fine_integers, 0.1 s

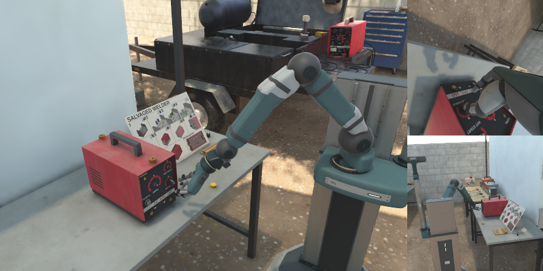R 437 -502 123, -1 -90 -44, 81 25 -53, 19, tips 15 23 124, 15 71 125, 6 44 74. Base. Camera 1166 114 816, -73 -51 -46, -56 83 -2
43673,-50229,12261,10679,20643,-12975,1915,1542,2306,12408,1512,7085,12510,625,4357,7382,0,0,0

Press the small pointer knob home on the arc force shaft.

43618,-49887,12249,9252,20639,-13560,1958,1524,2305,12408,1492,7068,12508,614,4388,7376,1,0,-1
